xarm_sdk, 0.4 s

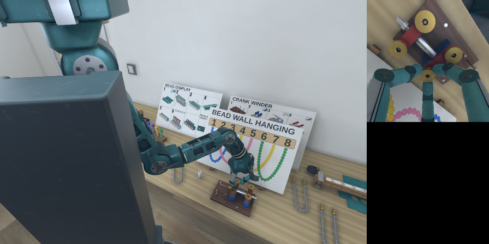R 160 -422 80, 0 0 -100, 29 96 0, 21, tips 0 -19 152, 16 9 152, -17 10 152. Base. Camera -343 -175 738, 83 -4 -56, -7 -100 -3
arm.set_servo_cartesian([160.1, -422.4, 79.6, 179.9, -0.2, 163.4])
arm.set_gripper_position(119)
arm.move_thumb(0.0, -19.0, 152.1)
arm.move_index(15.5, 9.0, 152.2)
arm.move_middle(-16.5, 9.6, 152.1)
base.move(0.0, 0.0, 0.0)

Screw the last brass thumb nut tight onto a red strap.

arm.set_servo_cartesian([160.9, -423.1, 80.0, 179.8, -0.4, 111.2])
arm.set_gripper_position(30)
arm.move_thumb(0.0, -12.0, 149.0)
arm.move_index(5.3, 2.8, 146.8)
arm.move_middle(-6.3, 3.4, 147.0)
base.move(0.2, 0.0, 0.0)
